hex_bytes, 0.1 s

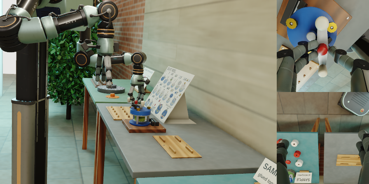R -107 169 1135, 3 100 0, -30 1 95, 126, tips 0 -75 146, 12 74 147, -12 74 147. L 12 364 1771, 0 100 0, -69 0 -72, 19, tips 0 19 146, 12 -17 147, -12 -16 147. Base. Camera 519, 1 18 98, 100 -7 0

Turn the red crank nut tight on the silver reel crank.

8008008008008008000008008008008008008008008008008088027FA7FA81859FD958007F880D800800800800800800800800800
